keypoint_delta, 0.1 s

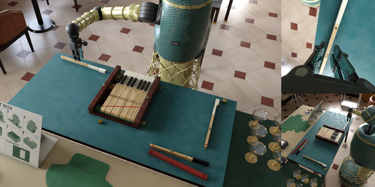R -423 1187 1462, 1 100 0, -41 1 -91, 26. Base. Camera 2050, 2 73 68, 100 -2 0

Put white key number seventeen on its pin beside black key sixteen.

R498503501 B500500500
